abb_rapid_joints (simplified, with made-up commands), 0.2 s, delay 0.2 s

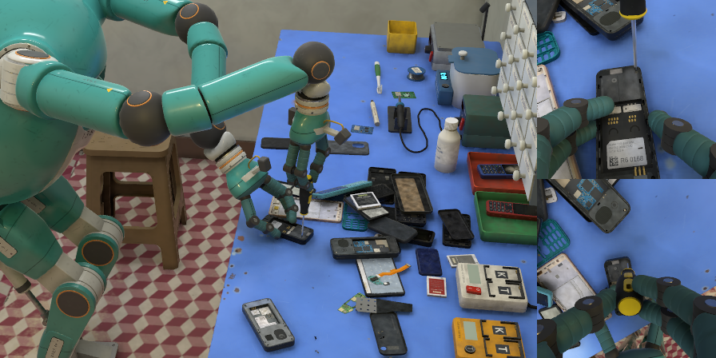R joints 112 65 -58 63 -93 106 -34, 639 -324 912, 1 0 -100, -53 -85 0, 12, tips 0 -15 145, 12 12 146, -12 16 146. L joints 131 0 -103 59 -123 51 -14, 591 -287 780, 67 -31 -68, -53 -84 -14, 33, tips 0 26 145, 12 -18 145, -12 -30 147. Torso joints 334. Camera 684 -1731 1784, -7 85 -53, 100 10 2
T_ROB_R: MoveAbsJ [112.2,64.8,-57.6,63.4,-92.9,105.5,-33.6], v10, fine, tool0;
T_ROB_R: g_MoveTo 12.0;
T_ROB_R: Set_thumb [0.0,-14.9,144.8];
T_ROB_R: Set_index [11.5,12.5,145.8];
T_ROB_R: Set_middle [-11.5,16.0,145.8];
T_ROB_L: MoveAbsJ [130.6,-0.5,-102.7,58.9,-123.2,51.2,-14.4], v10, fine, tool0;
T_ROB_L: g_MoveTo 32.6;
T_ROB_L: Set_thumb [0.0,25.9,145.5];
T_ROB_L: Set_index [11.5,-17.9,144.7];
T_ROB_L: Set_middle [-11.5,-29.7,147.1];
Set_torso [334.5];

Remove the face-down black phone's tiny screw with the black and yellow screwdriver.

T_ROB_R: MoveAbsJ [111.3,66.1,-58.2,64.7,-92.0,104.9,16.9], v30, fine, tool0;
T_ROB_R: g_MoveTo 0.0;
T_ROB_R: Set_thumb [0.0,11.0,130.9];
T_ROB_R: Set_index [11.5,-6.3,137.0];
T_ROB_R: Set_middle [-11.5,-9.0,133.8];
T_ROB_L: MoveAbsJ [130.0,-0.8,-103.0,58.4,-123.4,50.9,-14.3], v20, fine, tool0;
T_ROB_L: g_MoveTo 17.6;
T_ROB_L: Set_thumb [0.0,18.1,143.4];
T_ROB_L: Set_index [11.5,-18.1,144.6];
T_ROB_L: Set_middle [-11.5,-17.8,144.4];
Set_torso [338.1];
